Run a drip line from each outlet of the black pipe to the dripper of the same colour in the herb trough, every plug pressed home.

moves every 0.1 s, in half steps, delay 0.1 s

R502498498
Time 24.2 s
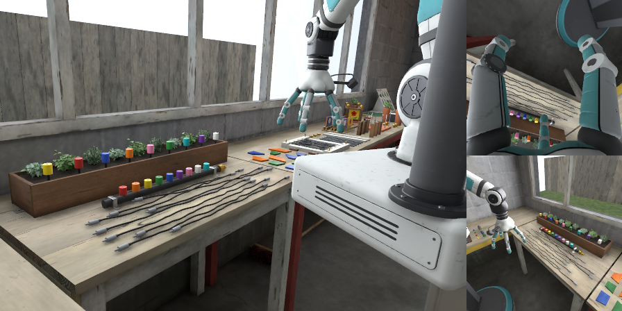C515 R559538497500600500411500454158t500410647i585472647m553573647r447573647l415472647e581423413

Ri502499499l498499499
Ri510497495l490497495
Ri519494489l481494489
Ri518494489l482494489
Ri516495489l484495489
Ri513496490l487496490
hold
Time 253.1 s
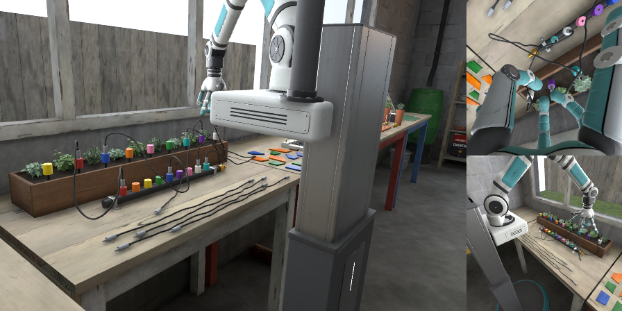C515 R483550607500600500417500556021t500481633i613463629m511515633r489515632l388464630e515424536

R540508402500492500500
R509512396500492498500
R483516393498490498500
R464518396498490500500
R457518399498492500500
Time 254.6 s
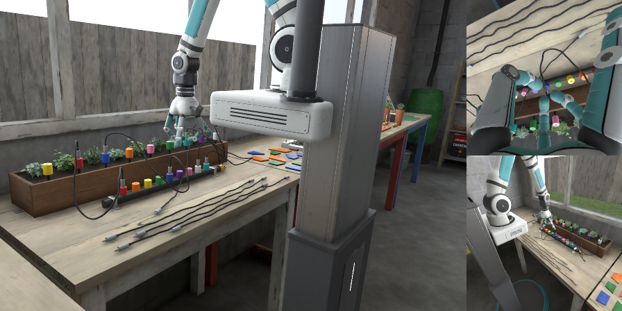C515 R462564527501600501406500535021t500481633i613463629m511515633r489515632l388464630e504411504

R456528405498490502500
R457540411498492502500
R465560425498492502500
R472580442498492502500
R480590464500494502500
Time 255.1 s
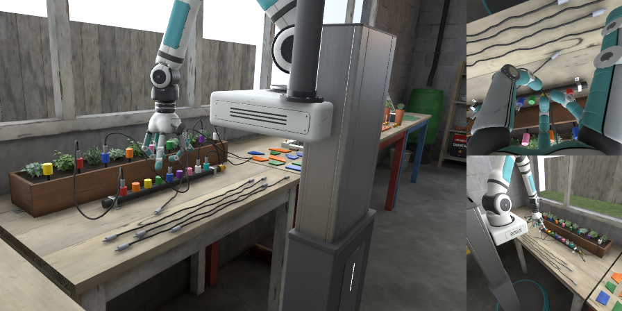C515 R451576504501600500404500527021t500481633i613463629m511515633r489515632l388464630e491417495

R489590480500496500500
R496580491
R497568493
R499550496
R501534496
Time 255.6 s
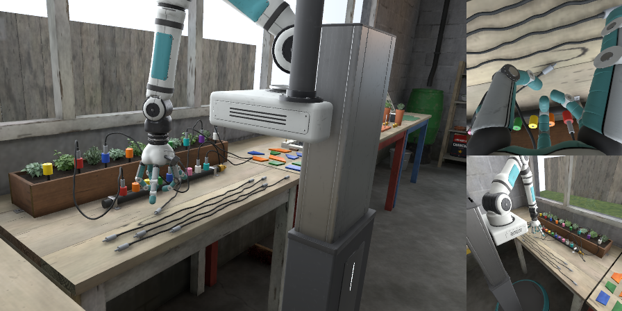C515 R448598499501600500403501525021t500481633i613463629m511515633r489515632l388464630e472434495

R500516498500500502500
hold
hold
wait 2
R504498503
R505498505
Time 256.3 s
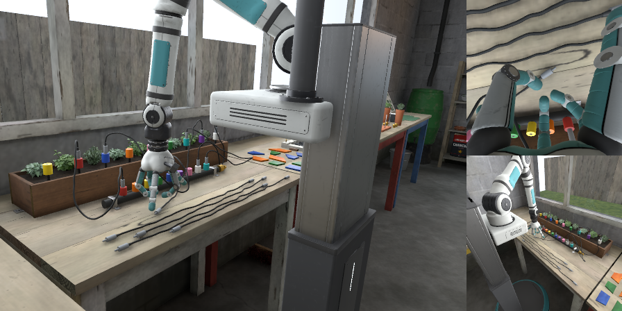C515 R448601499500600500403500525021t500481633i613463629m511515633r489515632l388464630e469439495

hold
hold
hold
R501512496500498500500
R499526492500496500500
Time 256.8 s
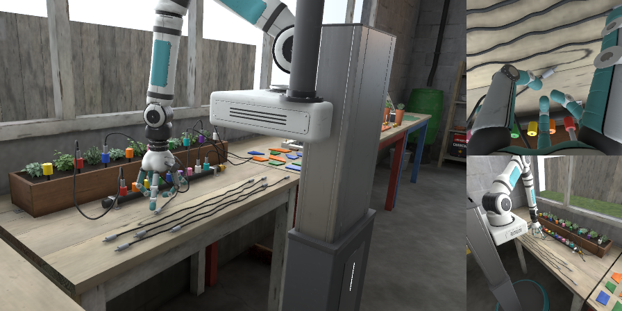C515 R448601500500600500403500525021t500481633i613463629m511515633r489515632l388464630e469439496

R500536490
R500538490500496502500
R503536492
R503528496500496502500
R502520498
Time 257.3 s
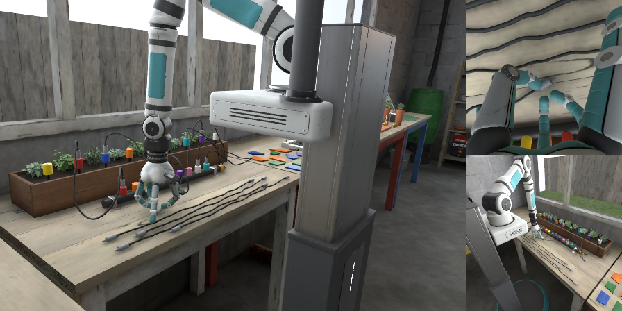C515 R447610497500600500402500522021t500481633i613463629m511515633r489515632l388464630e464447495

R502514500
R502508500
hold
hold
Ri499501501
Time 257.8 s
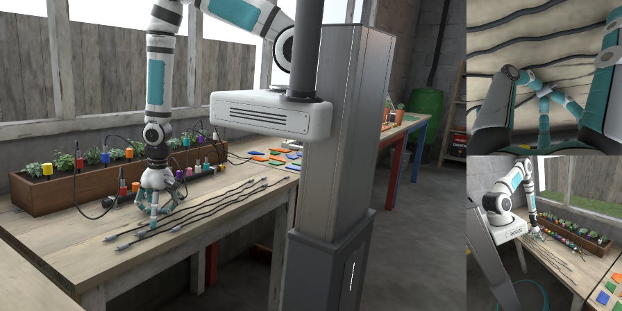C515 R447614497500600500402500521021t500481633i613463629m511515633r489515632l388464630e462450495

hold
hold
hold
hold
Rt500503500m498498500r502498500
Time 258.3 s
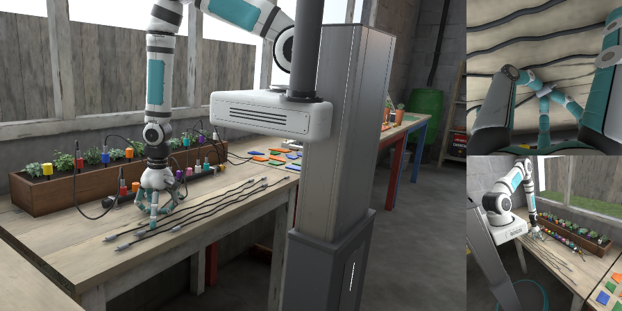C515 R447614497500600500402500521021t500481633i613463629m511515633r489515632l388464630e462450495

Rt500505500m497496500r503496500
Rt500505500m497496500
Rt500505500m497495500r503496500
Rt500501500m497495500r503496500
Rt500503498m498497498r501498499
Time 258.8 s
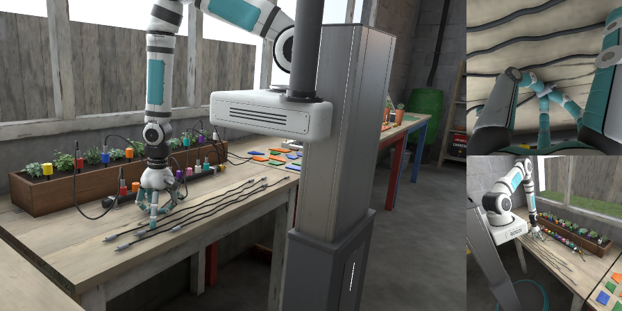C515 R447614497500600500402500521013t500486633i613463629m508512633r492512633l388464630e462450495

Rt500507495i496501504m496495495r503495496l502501502
Rt500511492i494502505m495492492r505493493l505502505
Rl508502507
Ri494502505l508502506
Ri494502505l507502505
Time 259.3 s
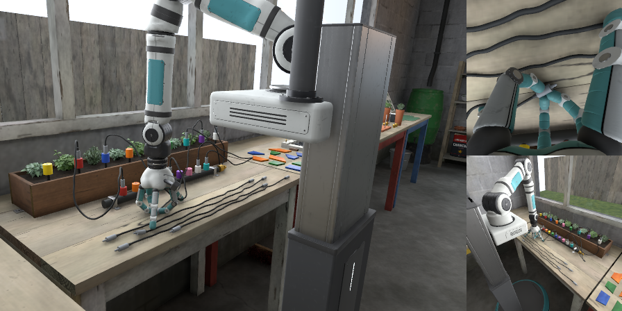C515 R447614497500600500402500521009t500487633i611464631m507510633r493511632l392465634e462450495

R504500501500500500500i494502505l506502504
R504494501l506502504
R504480501
R508462499i494502505l507502504
R517442497i494502505l507502504
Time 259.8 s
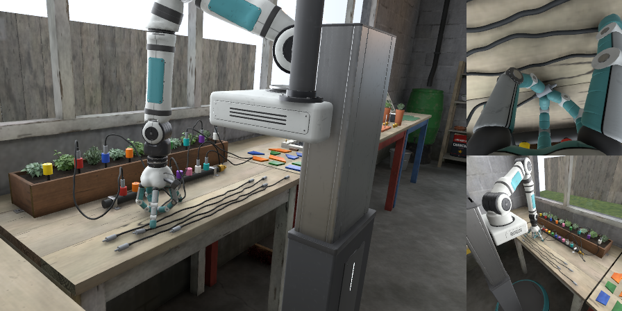C515 R447612497500600500402500521009t500487633i607466635m507510633r493511632l399467639e463448495

R535436498i494502504l507502504
R564444504498502498500i493502504l507502504
R579462514499504496500i493502504l506502503
R569478525500506498500i493502504
R555490530502506502500i493502504
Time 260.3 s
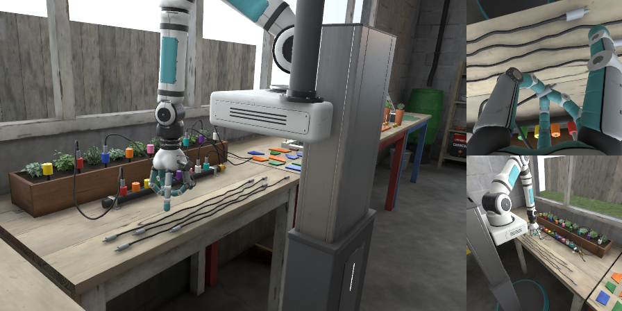C515 R459598498501600499402501522009t500487633i597469641m507510633r493511632l408470644e472435496

R550494529501506504500
R554494540500506502500
R564490560498510500500i497501501
R571488578498512500500
R572488584498512498500
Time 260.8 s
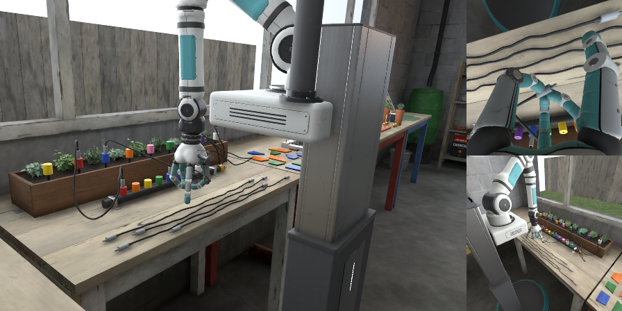C515 R472596509499600500404499527009t500487633i590471645m507510633r493511632l411478646e478431507

R564488575498512498500
R548486558499512496500
R539484544497514495500
R536484539497514495500
R531478544496514497500
